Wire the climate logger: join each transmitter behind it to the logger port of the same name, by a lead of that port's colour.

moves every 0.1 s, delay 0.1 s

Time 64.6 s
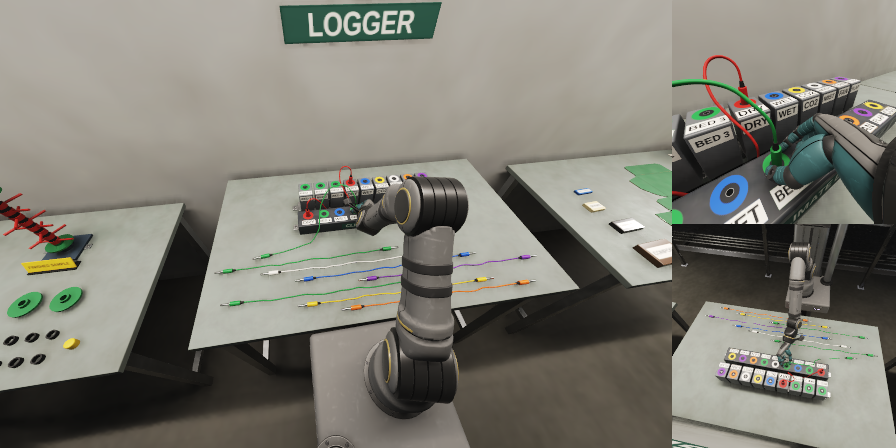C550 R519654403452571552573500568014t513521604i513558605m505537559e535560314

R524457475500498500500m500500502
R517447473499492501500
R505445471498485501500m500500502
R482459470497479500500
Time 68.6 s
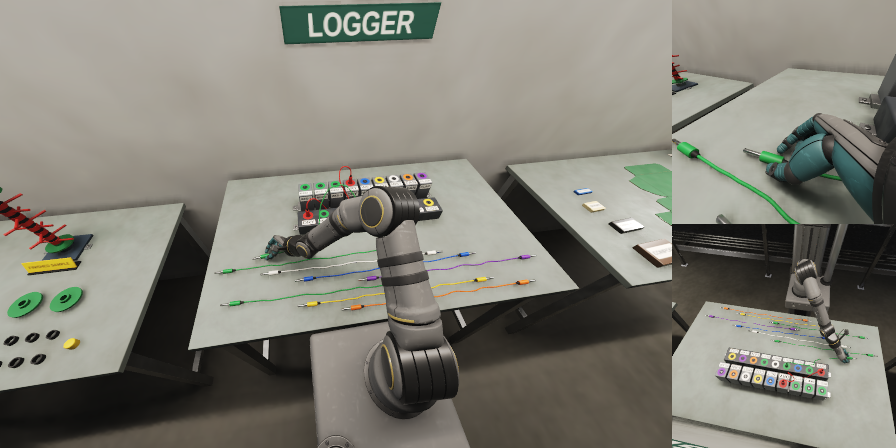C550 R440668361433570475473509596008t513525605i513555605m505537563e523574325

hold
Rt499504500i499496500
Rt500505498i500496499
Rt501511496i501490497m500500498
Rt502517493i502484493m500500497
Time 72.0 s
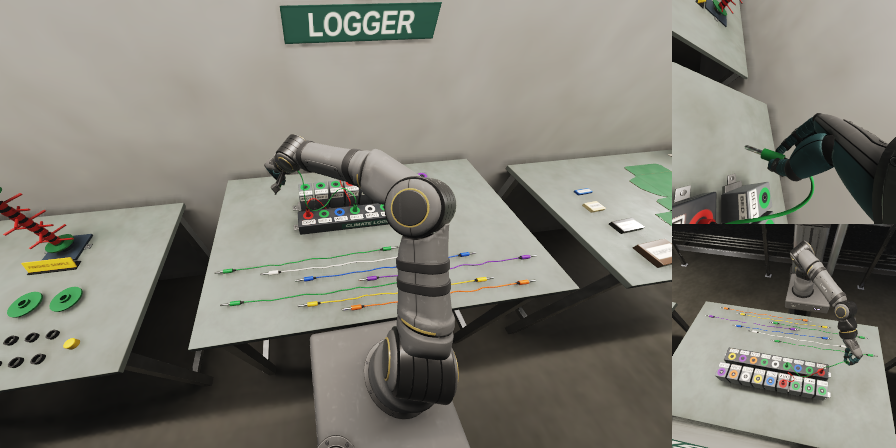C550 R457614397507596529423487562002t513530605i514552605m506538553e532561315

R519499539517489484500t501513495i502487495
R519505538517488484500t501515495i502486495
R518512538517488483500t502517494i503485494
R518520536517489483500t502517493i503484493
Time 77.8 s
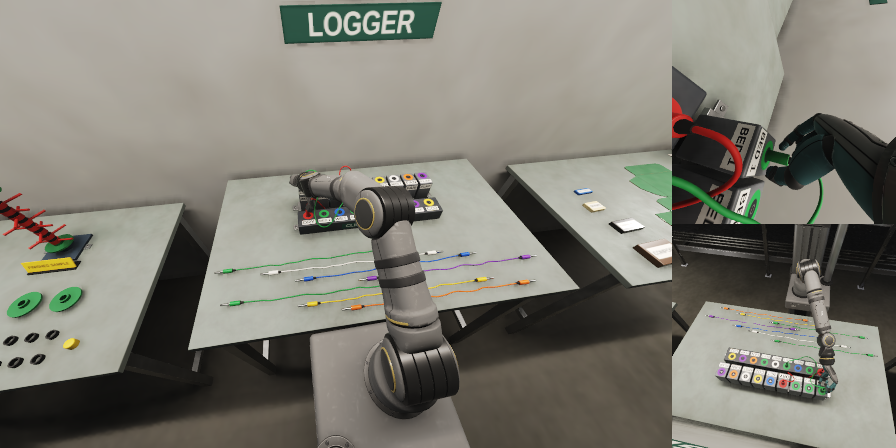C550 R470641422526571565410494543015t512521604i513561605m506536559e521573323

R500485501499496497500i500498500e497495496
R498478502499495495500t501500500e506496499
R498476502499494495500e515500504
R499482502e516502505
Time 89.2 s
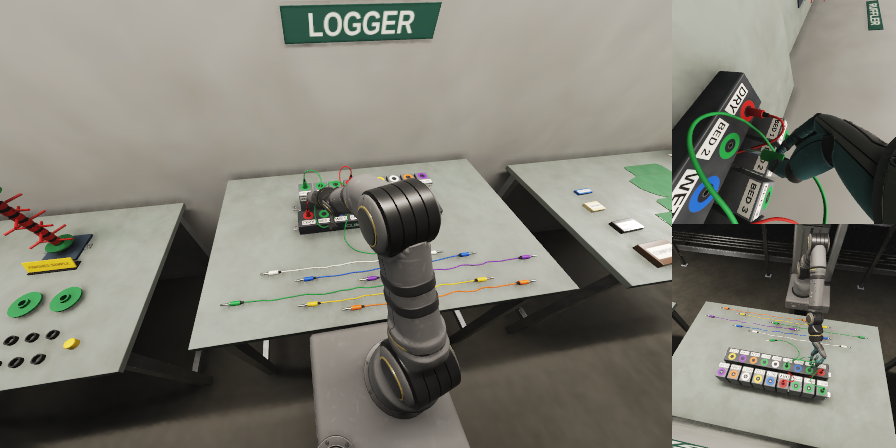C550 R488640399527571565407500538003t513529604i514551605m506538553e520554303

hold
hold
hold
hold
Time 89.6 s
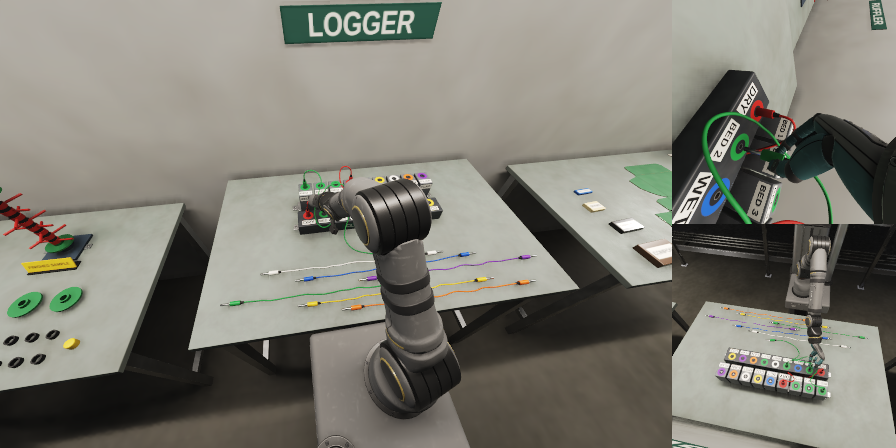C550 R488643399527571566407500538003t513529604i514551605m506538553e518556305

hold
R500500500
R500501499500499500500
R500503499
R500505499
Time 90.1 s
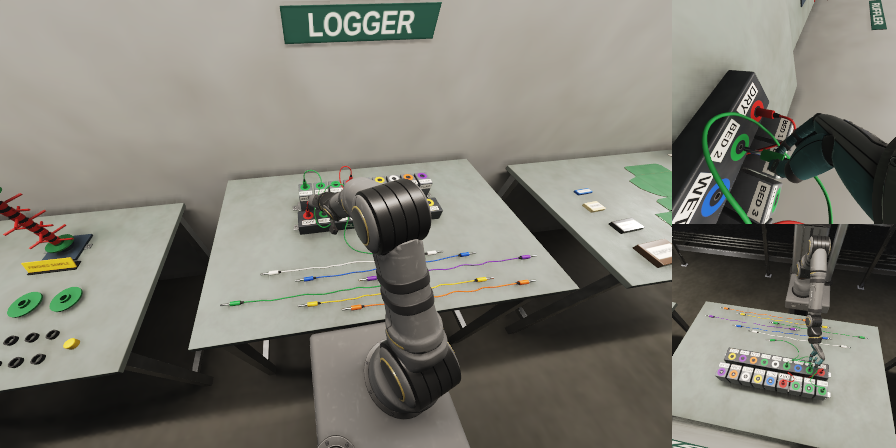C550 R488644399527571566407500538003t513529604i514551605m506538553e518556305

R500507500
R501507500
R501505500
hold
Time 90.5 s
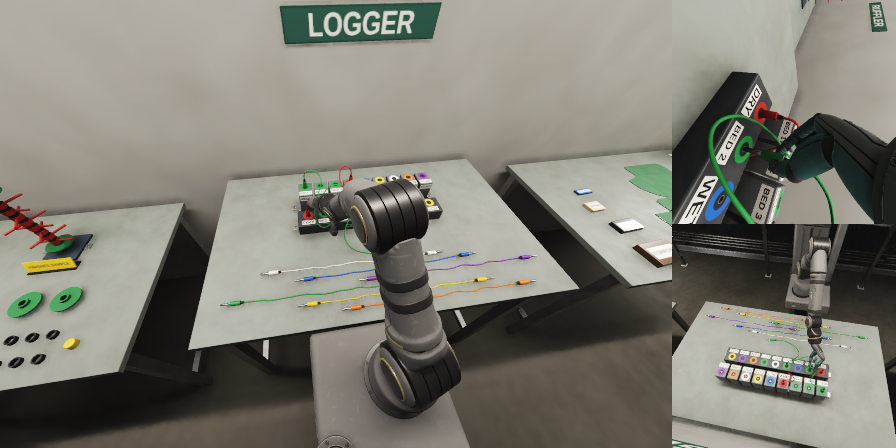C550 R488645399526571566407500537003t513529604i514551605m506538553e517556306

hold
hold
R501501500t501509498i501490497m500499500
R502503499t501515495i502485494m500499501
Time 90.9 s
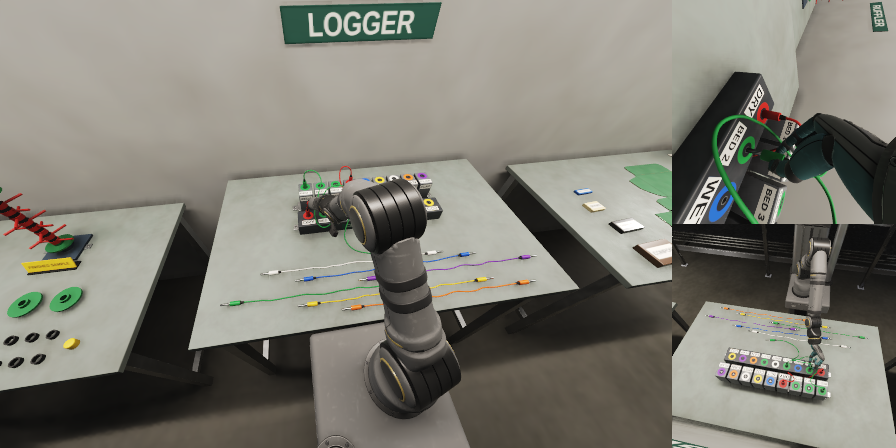C550 R488646399526571566407500537003t513529604i513551605m506538553e517557306

R502505499500501501500t502518493i503482492
R502507499500502502500t502519493
R501509500501505504500i503482493m500500499
R501509500502507507500
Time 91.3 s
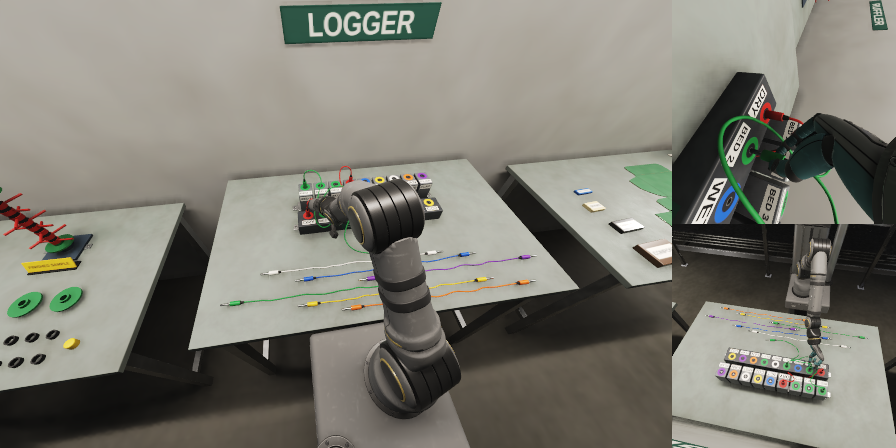C550 R488648399526571566408499538002t512530604i513550605m506537553e516557307

R501510501503508508500t503521491i504480491
R502509501503508508500t504524489i505476488
R502508501503508507500t505528486i506473485
R502508500502507506500t507531484i507470483
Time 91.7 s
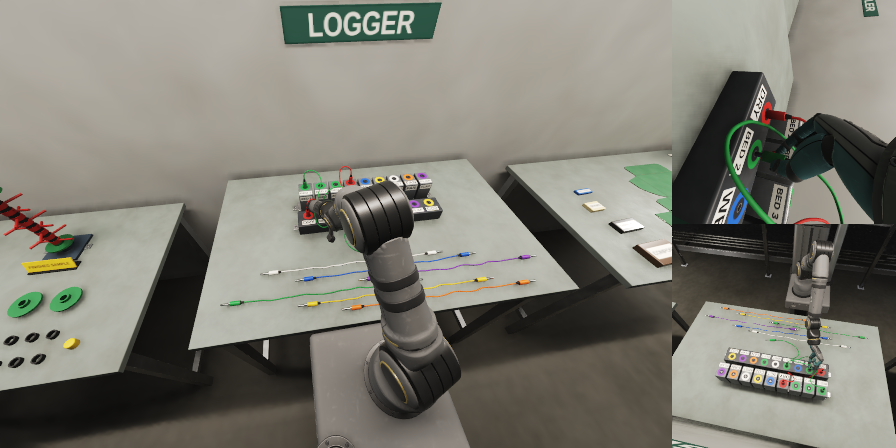C550 R488650399526571566411490545001t511531604i513550605m506537552e514559308

R503509500502507505500t508534480i507467479
R503509501501506504500t509536477i508465476
R503510501501504503500t510536478
R503512501t511535478i508464476
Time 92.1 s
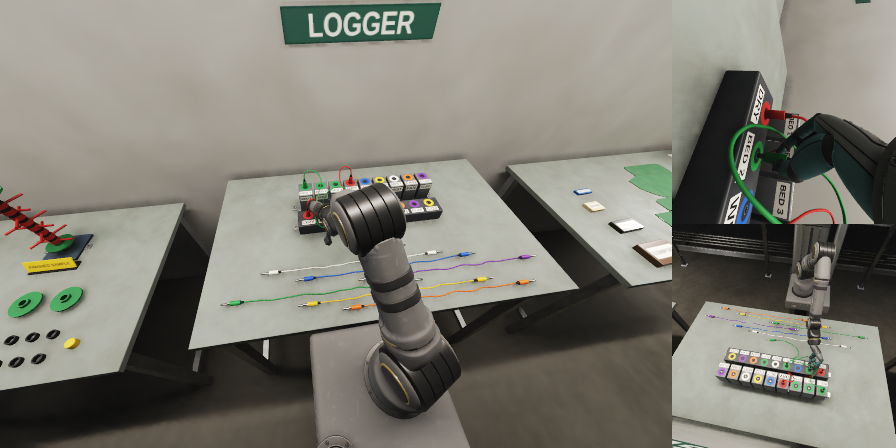C550 R488651399526570566415483551000t508532603i513550605m506537552e511560308

R503513501
R503515501t510535478
R503513502
R503513501
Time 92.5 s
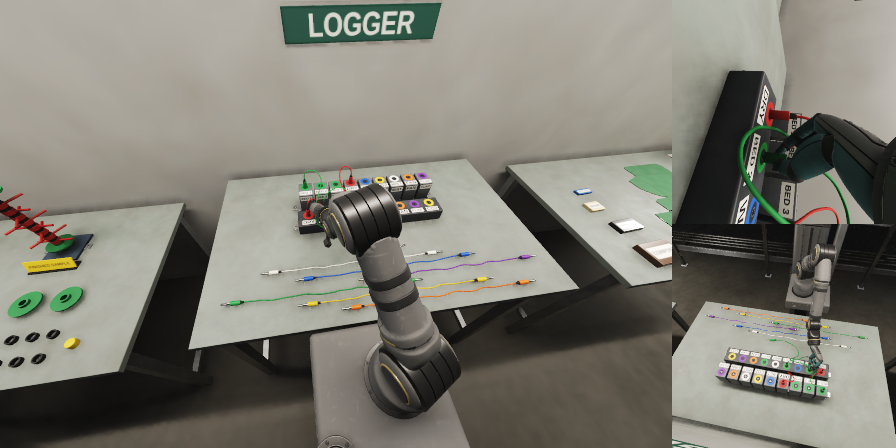C550 R488653399526570566416482551000t508532603i513550605m506537552e510561309

hold
R503509502498500498500t508528485i506471484
R502505502496495494500t503510497i502489497
R502501502494490490500t501499500i500501500
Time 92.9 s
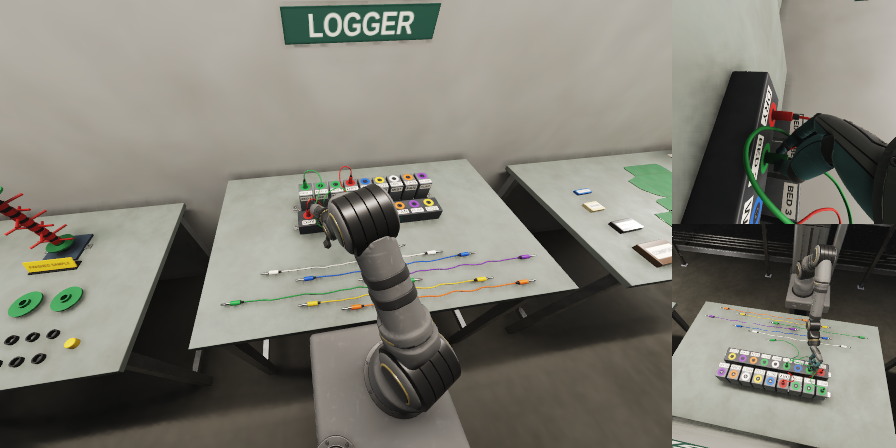C550 R488654399526570567416482551000t506532603i513550605m506537552e510562310

R502499502495490490500t501498500i500501500
Rt502498500i500501499
Rt501498500i500501500
Rt501493500i500505500m500500502
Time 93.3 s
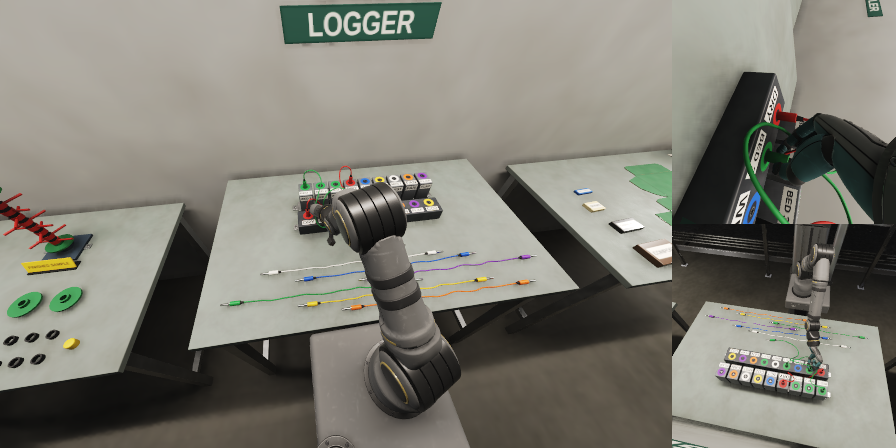C550 R488654399526571566411492544004t507529603i513553605m506537552e512561309

Rt503491501i500507500m500499505
Rt504493501
Rt504497501i500501500m500500505
R500498500i500498500m499500505
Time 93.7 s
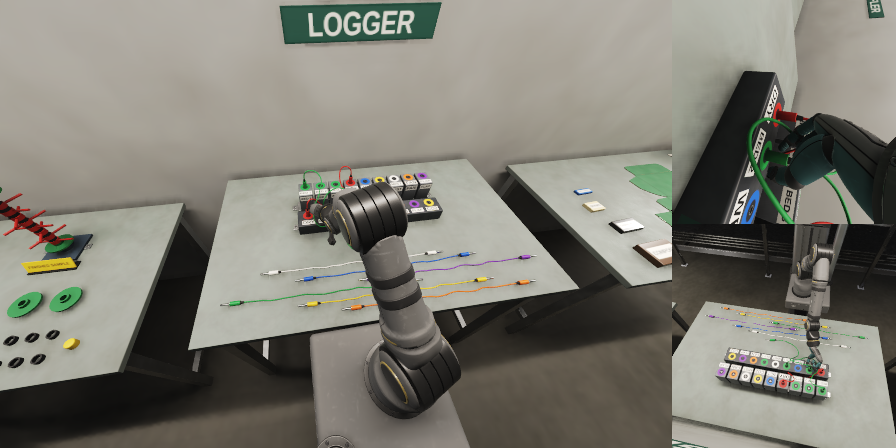C550 R489654399526571566410493544014t511521604i513560605m506536557e512561309

R500492501499498498500
R500485501498496496500
R500479501498494495500m500500502
R499478501498494495500
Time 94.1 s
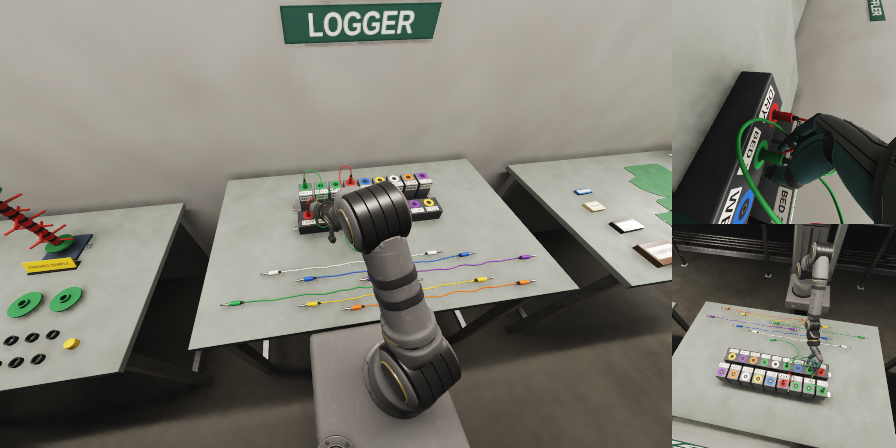C550 R488651399527571565409496542014t512521604i513558605m505536561e513560308

R500483501
R500490501499498498500
hold
hold
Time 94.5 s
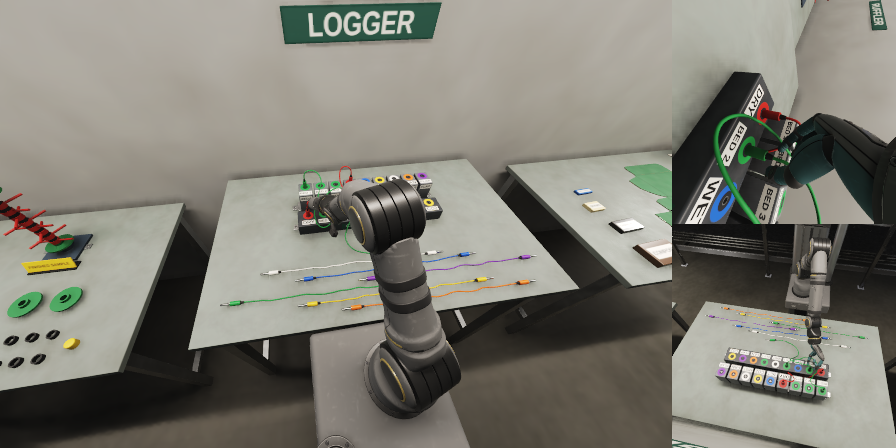C550 R488646399526571566407500538013t512521604i513558605m505536562e517557306

hold
hold
R497495491
R493488481
R488476469499501500500
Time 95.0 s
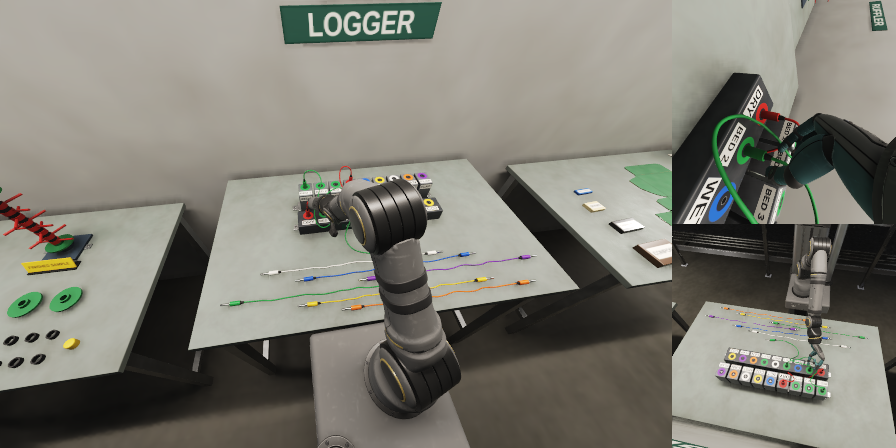C550 R488645398526571566407500537013t512521604i513558605m505536562e517556306

R487466464498502500500
R495465466495508501500
R505470471491514501500
R517481478488519502500
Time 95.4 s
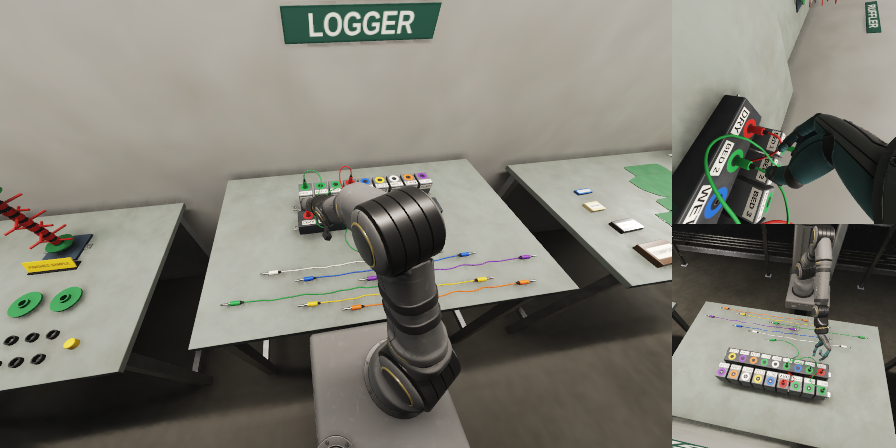C550 R485636388529572563409501541013t512521604i513558605m505536562e517550295

R525490483487521502500
R531499488487522501500
R535503491488523500500
R537506493490524498500
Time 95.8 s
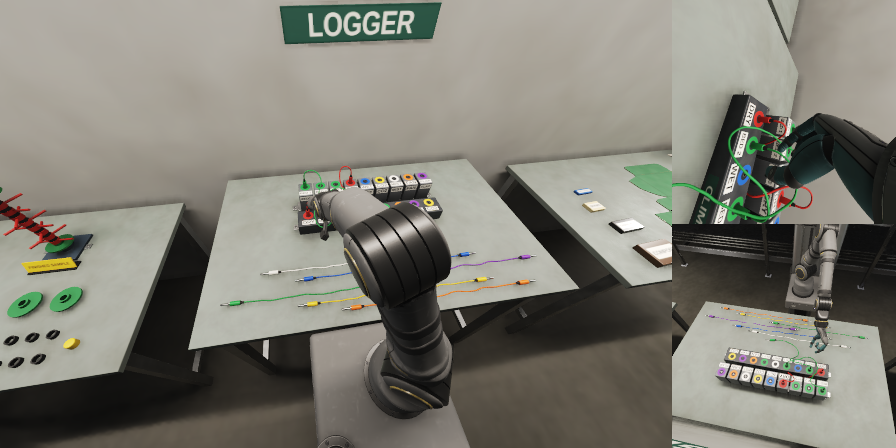C550 R492633381540580544420506560013t512521604i513558605m505536562e514548285

R539508494491524497500
R540509494493525496500
R541510494495525495500
R541510493497525494500
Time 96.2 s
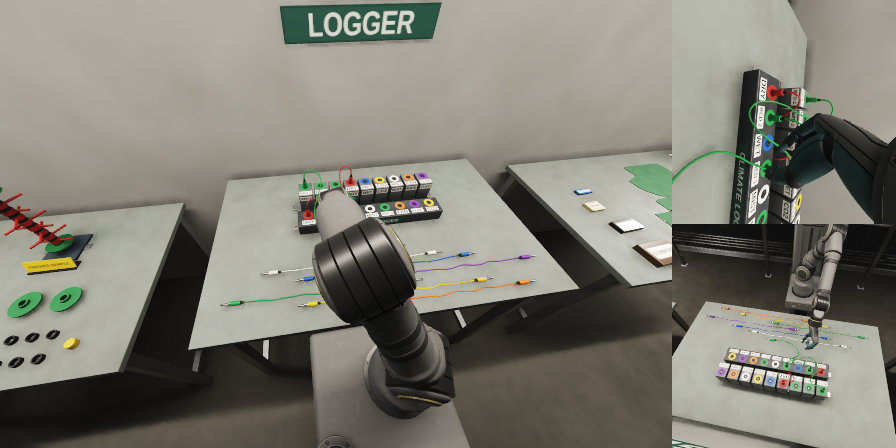C550 R505636378551583524439515578013t512521604i513558605m505536563e506550282

R541510493500525493500
R541510493503525493500
R540510493505524493500
R539510493507524493500
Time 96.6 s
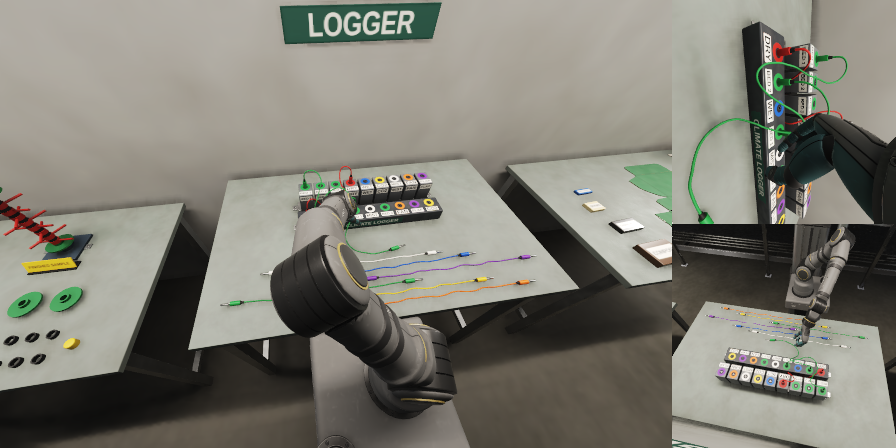C550 R518640375561579509463518591013t512521604i513558605m505536562e495556281

R539509493508523493500
R538508493510523493500
R538507493511522494500
R539505493511521494500
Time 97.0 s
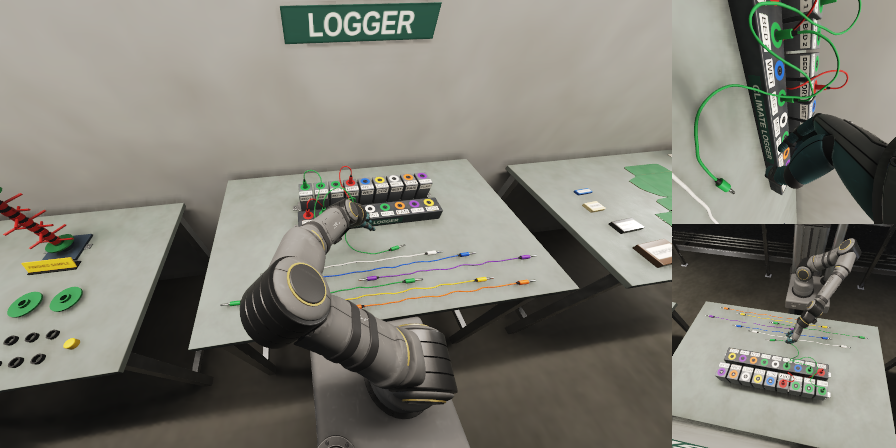C550 R530642373567574499489512599013t512521604i513558605m505536562e484567280

R539504493511518495500
R536503493508513497500
R530502494
R520501496
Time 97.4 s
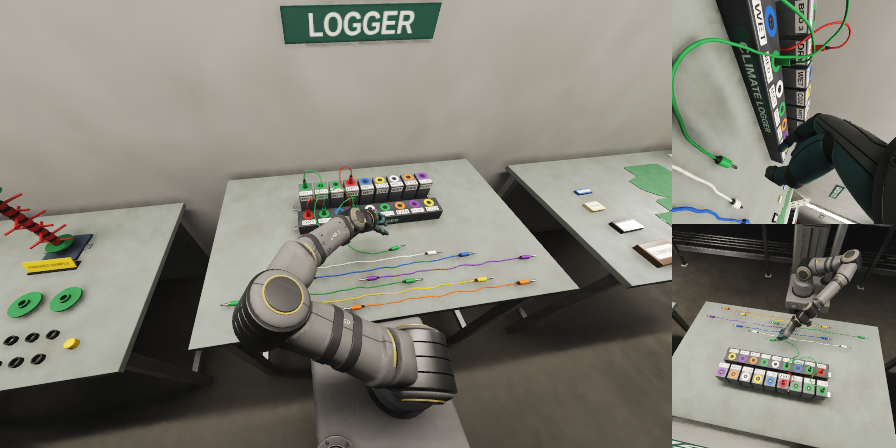C550 R542644370570571494507501600013t512521604i513558605m505536563e477577282

hold
hold
hold
hold
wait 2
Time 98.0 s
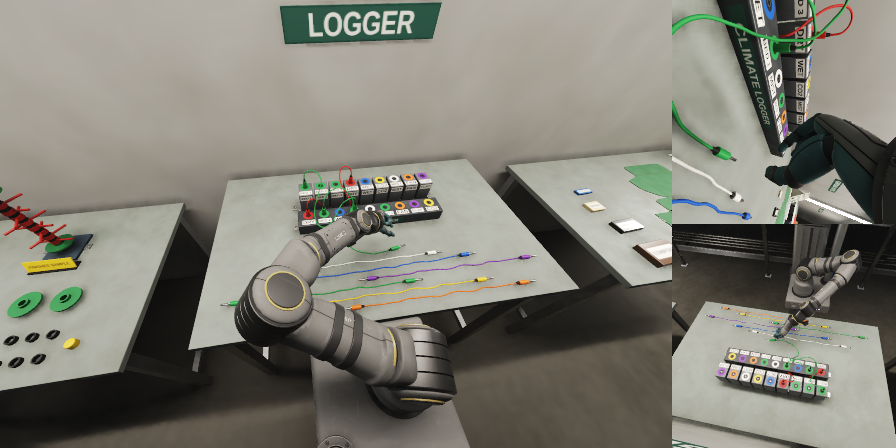C550 R545644369570571494509500600013t512521604i513558605m505536562e478577283

R504509499500495500500
R507518498500490500500
R510527497500484500500
R511531496500480500500
R511534495500478500500
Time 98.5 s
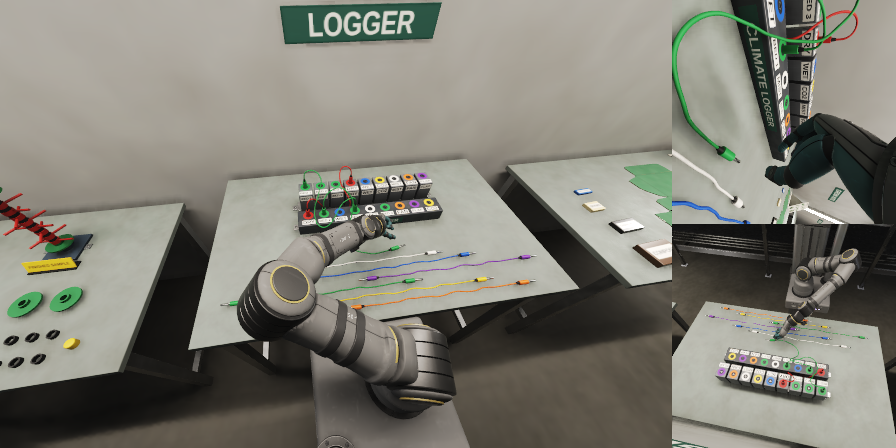C550 R547648369571571499501500600013t512521604i513558605m505536563e480575285

R511534495500477500500
R509535495500479500500
R507535496500481501500
R504532497500487501500
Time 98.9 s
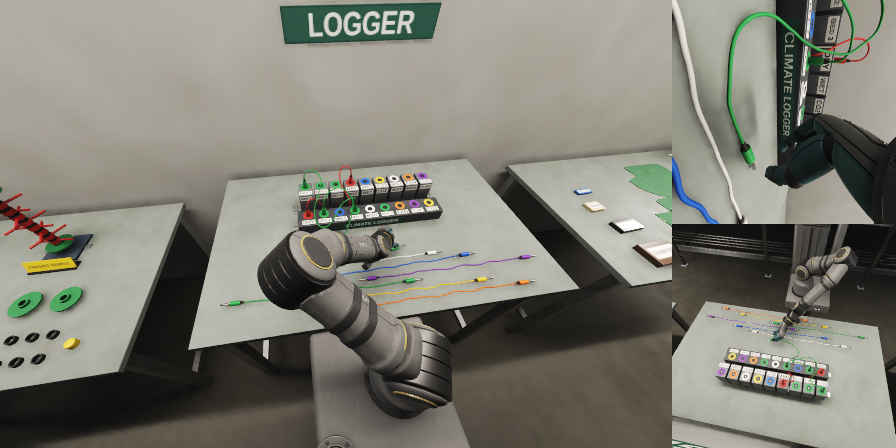C550 R550659368570570516477501597013t512521604i513558605m505536563e487570294

R503527498
R502518499
hold
hold
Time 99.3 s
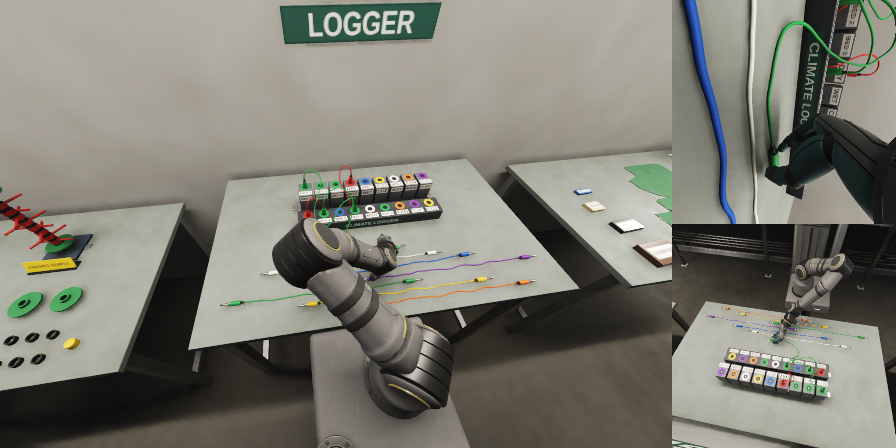C550 R551668367567570524466500594013t512521604i513558605m505536563e489574302

Rt501503500i500499500
Rt501505500i500496500
hold
Rt501505500i500496500
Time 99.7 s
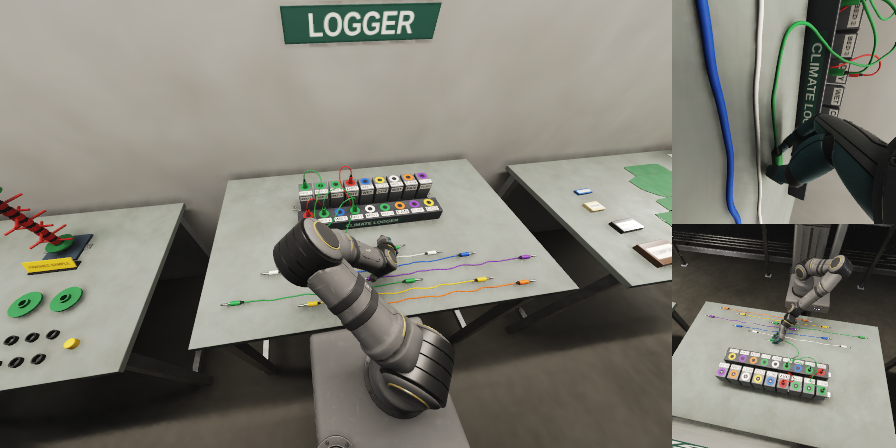C550 R551669367567570524466500594010t512524604i513557605m505536563e489574303

Rt501505500i501495500
Ri501495500
Rt501505500i501494500
Rt501505500i501493500
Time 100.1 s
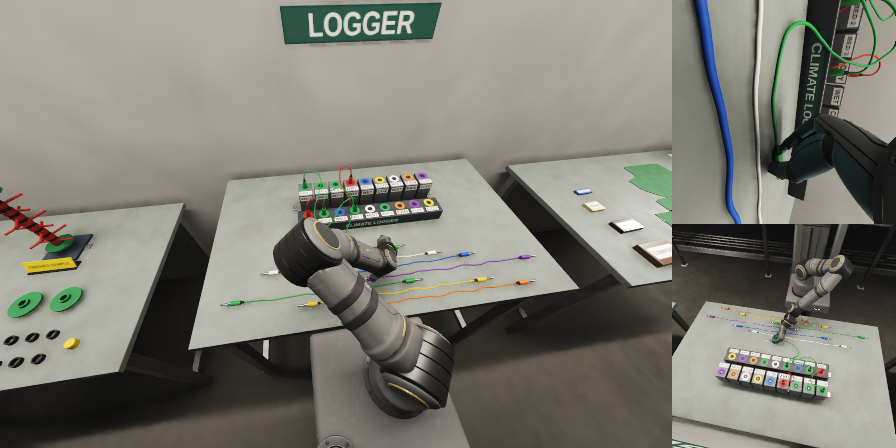C550 R551668367567570524466500594005t512528605i513554606m505536563e489574303

Rt500505500i501492500
Rt501503499i501494498
Rt501508497i502489496m500500498
Rt502513495i503484494m500500497
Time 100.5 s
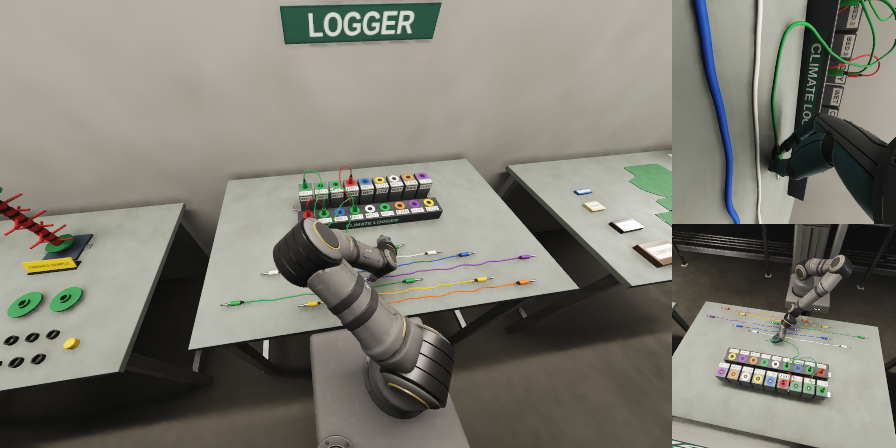C550 R551668367567570524466500594002t512530605i513553607m505536563e489574303

Rt502514495i503484494
Rt502514495i503483494m500500497
hold
Rm500500497
hold
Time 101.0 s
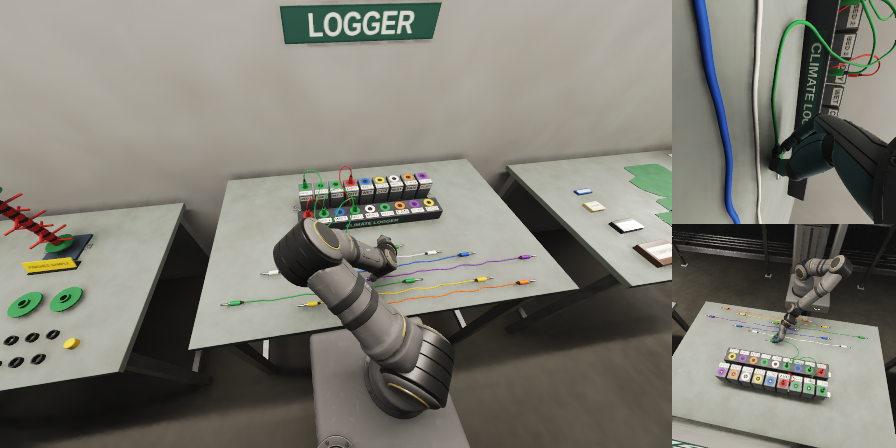C550 R551668367567570524466500594001t513531604i513552606m505537557e489574303

hold
R498493502m500500497
R495484505499500501500
R489470511501502504500t501512496i502486495
R486460514502504508500t500508498i501490497m500501498
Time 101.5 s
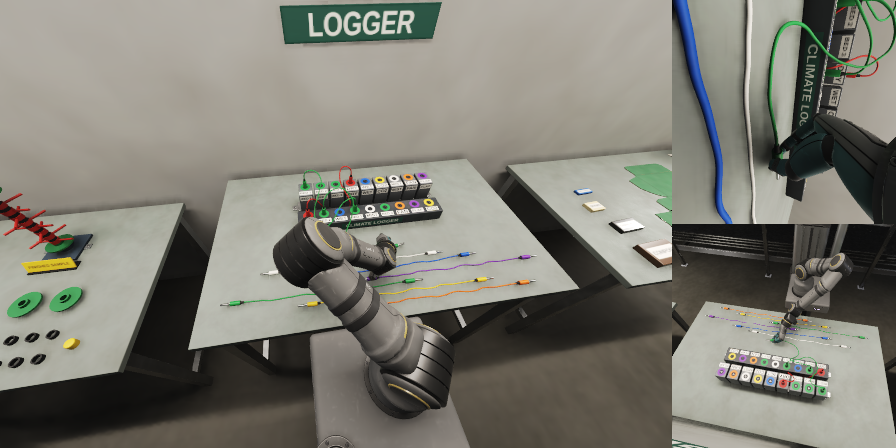C550 R550666368566571524466500594001t513531604i513551606m505537555e489573302

R483457517503508513500t500506498i501491497m500501499
R482458518504510517500t501507498
R482461519504512520500i501492498m500500501
R480463520505512521500t501509497
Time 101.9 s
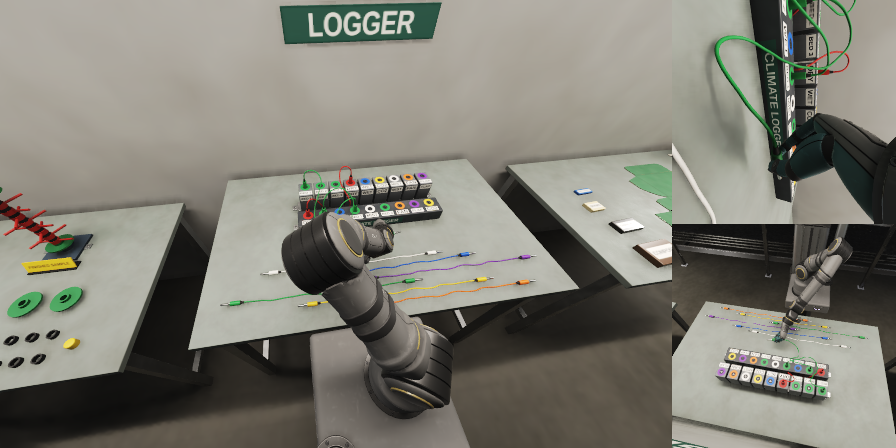C550 R544653373558579522474492596003t512529605i513551606m505538553e495561294

R479465521505512522500
R478466522505512522500
R478467523505512522500
R477467523505512522500
